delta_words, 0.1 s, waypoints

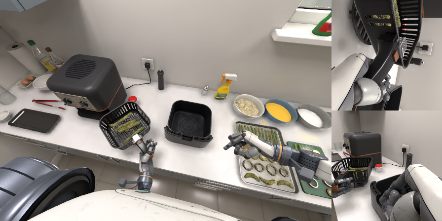R 240 483 143, -71 70 -5, -41 -34 85, 0, tips 21 44 80, 17 48 125, 6 43 74, -10 40 66, -22 38 60. L -62 594 199, 49 -30 82, 53 -65 -55, 0, tips 15 -58 118, 20 -74 124, 5 -39 121, -12 -60 122, -27 -88 110. Camera 1648, 0 84 55, 100 0 0

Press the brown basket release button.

R left 1t501500500i500500500m500500500r500500500l500500500 L right 1 down 11 tipaway 1 tipleft 2t497493496i501509500m500500499r500499500l500499500
